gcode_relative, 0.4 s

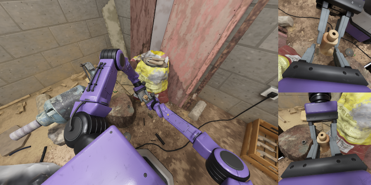R 478 337 376, 28 85 -45, 96 -19 22, 33. L 487 361 350, -4 -66 -75, -98 18 -10, 60. Camera 106 55 981, 47 46 -75, 70 -72 0

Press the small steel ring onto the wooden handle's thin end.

T1 G91 G1 X0.0 Y0.0 Z0.0 A0.0 B0.0 C0.0 S23.5
T2 G91 G1 X-25.7 Y50.3 Z-8.7 A4.2 B0.6 C-8.2 S67.2
